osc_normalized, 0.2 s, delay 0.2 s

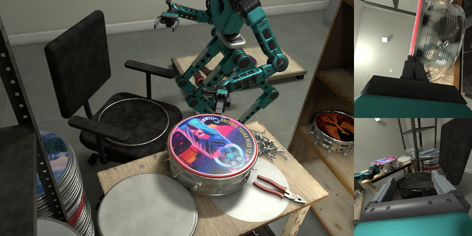R 377 -73 779, 53 84 -7, 85 -53 2, 94. L 318 579 673, 50 87 1, 1 1 -100, 9. Camera 852 1585 1628, -24 -71 -66, -95 30 3

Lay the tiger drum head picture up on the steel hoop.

[0.000, 0.000, 0.000, 0.000, 0.000, 0.000, -1.00, 0.000, 0.000, 0.091, 0.032, -0.007, -0.006, 0.99]
